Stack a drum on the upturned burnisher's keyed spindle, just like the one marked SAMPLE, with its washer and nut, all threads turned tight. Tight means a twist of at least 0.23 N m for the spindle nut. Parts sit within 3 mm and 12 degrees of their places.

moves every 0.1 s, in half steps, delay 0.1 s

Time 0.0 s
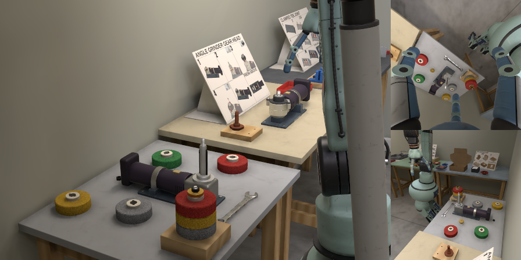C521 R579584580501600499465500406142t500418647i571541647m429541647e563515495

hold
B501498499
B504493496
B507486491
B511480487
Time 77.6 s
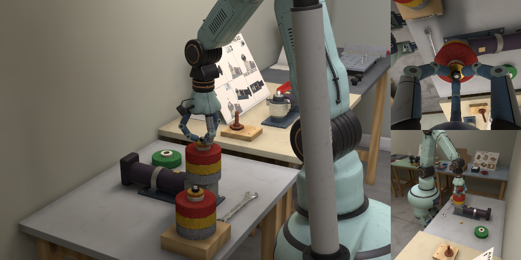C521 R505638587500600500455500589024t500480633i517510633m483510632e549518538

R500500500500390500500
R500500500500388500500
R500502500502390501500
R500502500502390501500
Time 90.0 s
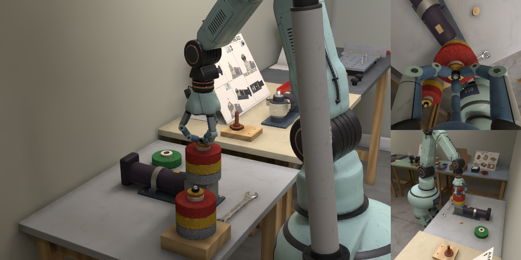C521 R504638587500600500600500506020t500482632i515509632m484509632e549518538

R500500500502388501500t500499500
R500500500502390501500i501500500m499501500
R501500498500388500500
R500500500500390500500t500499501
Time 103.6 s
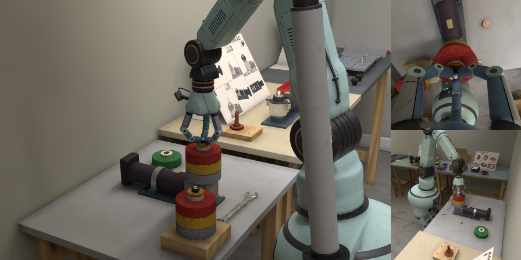C521 R504638587500600500596500529012t500486632i512506632m489508632e549518538

R500500500500534500500
R500500500500524500500
R500500500500518500500
R500500500498516499500
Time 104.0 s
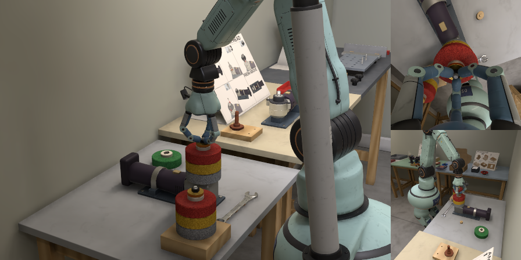C521 R504638587500600500600500508012t500486632i513506632m489508632e549518538

R500500500498514499500
R500500500500514500500
R500500500500512500500i479492482m515484483
hold
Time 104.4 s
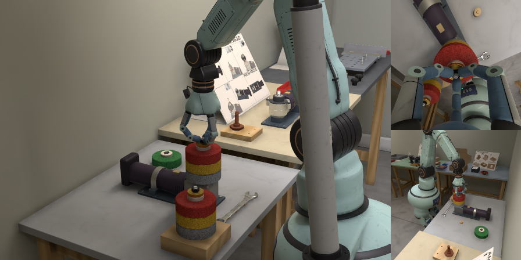C521 R504638587500600500600500498012t500486632i513506632m489508632e549518538

hold
Rt500510493i483493487m512488488
Rt500504498i494498497m504495497
Rt500499500i501500500m499501500
Rt500497500i503502500m497502500
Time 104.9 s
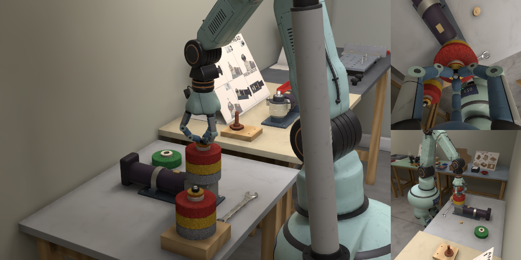C521 R504638587500600500600500497012t500486632i513506632m489508632e549518538

R500500500t500495500i504503500m495503500
Rt500483500i514510500m484508500
Rt500483501i514509501m485507501
Rt500489501i510507501m489505502
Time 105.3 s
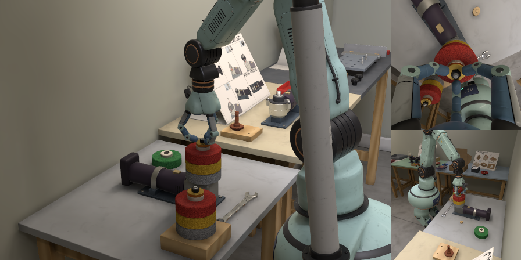C521 R504638587500600500600500497035t500474633i522512633m479513632e549518538

Ri504503501
hold
hold
R500498500
R500492500
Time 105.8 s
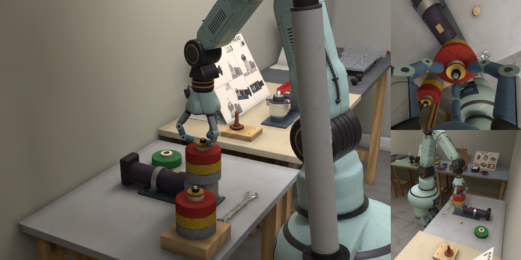C521 R504638587500600500600500496050t500467634i528516634m472517634e549518538

R500482500
R500468500
R500446500
R500428500
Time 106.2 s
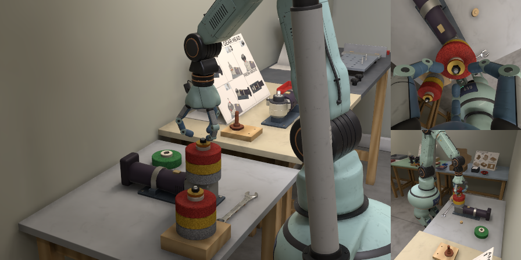C521 R504633587500600500600500496050t500467634i528516634m472517634e551517536

R500416500
R500416500
R500430500
R500444500
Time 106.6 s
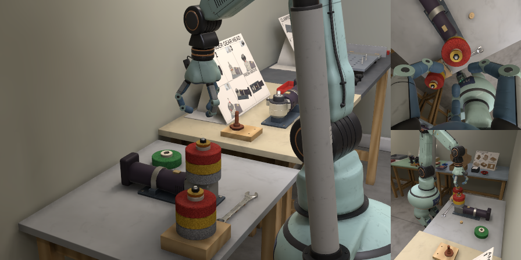C521 R504615587500600500600500496050t500467634i528516634m472517634e558515529

R500466500
R500484500
hold
hold
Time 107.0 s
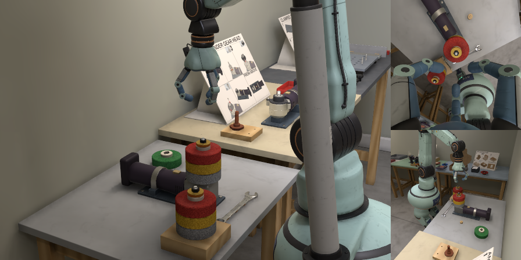C521 R504608587500600500600500496050t500467634i528516634m472517634e560514527

R500500500
hold
hold
hold
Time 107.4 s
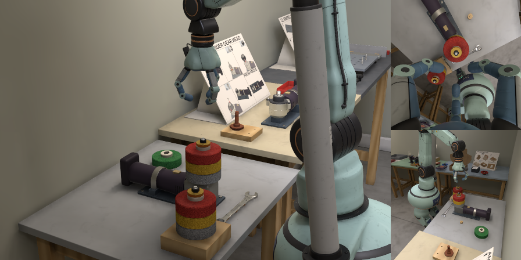C521 R504608587500600500600500496050t500467634i528516634m472517634e560514527

hold
hold
hold
hold
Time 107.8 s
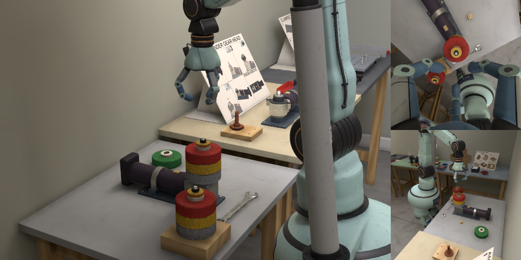C521 R504608587500600500600500496050t500467634i528516634m472517634e560514527

done
